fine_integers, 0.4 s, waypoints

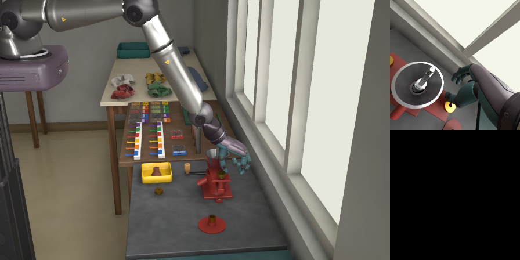R 669 -56 123, 0 0 -100, 100 7 0, 33, tips 23 25 124, 24 73 125, 6 74 126, -10 41 66, -21 39 60. Base. Camera 422 -1216 751, 10 92 -38, 99 -10 0
66872,-5613,12311,-21355,-23017,42,3336,2293,2516,12374,2407,7347,12541,573,7356,12569,-985,4050,6624,-2146,3928,5953,0,0,0

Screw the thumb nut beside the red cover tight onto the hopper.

65094,-7462,12222,-21333,-23061,34,3342,865,2405,12354,2408,7395,12544,673,7356,12569,-986,4051,6636,-2140,3931,5909,23,-15,-13
